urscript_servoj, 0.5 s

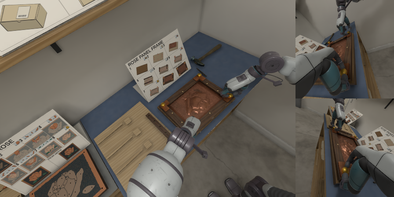R joints 19 47 -25 110 69 -63 -37, 529 -218 847, 2 4 -100, 44 90 4, 10, tips 24 36 133, 26 78 134, 9 54 85. L joints 64 58 -90 120 49 -34 12, 487 109 847, 4 -4 -100, -50 86 -5, 9, tips 24 -37 133, 26 -79 135, 9 -53 85. Torso joints 558. Base. Camera 341 328 1607, 52 -16 -84, -52 -84 -16
servoj([0.3402, 0.8154, -0.4297, 1.9272, 1.2109, -1.1018, -0.6379]) # right
rq_move(235) # right
set_thumb([0.024, 0.036, 0.133]) # right
set_index([0.026, 0.078, 0.134]) # right
set_middle([0.009, 0.054, 0.085]) # right
servoj([1.1171, 1.0142, -1.5793, 2.0892, 0.8554, -0.5974, 0.2038]) # left
rq_move(236) # left
set_thumb([0.024, -0.037, 0.133]) # left
set_index([0.026, -0.079, 0.135]) # left
set_middle([0.009, -0.053, 0.085]) # left
set_torso([0.558])
set_base([0.000, 0.000, 0.0000])

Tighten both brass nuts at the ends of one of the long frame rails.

servoj([0.1697, 0.7171, -0.3039, 2.0834, 0.7038, -1.0718, -0.0192]) # right
rq_move(255) # right
set_thumb([0.025, 0.042, 0.131]) # right
set_index([0.027, 0.073, 0.133]) # right
set_middle([0.009, 0.055, 0.079]) # right
servoj([1.3017, 0.9445, -1.7178, 1.9266, 1.6733, -0.6425, -0.8496]) # left
rq_move(255) # left
set_thumb([0.025, -0.042, 0.131]) # left
set_index([0.027, -0.073, 0.133]) # left
set_middle([0.009, -0.054, 0.080]) # left
set_torso([0.557])
set_base([0.000, 0.000, 0.0001])
